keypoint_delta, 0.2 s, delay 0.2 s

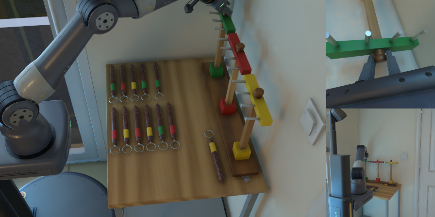R 235 739 1129, 60 72 36, -52 -1 86, 26. Base. Camera 1078, 1 75 66, 100 -1 0

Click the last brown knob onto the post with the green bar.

R498500500509498487495499511
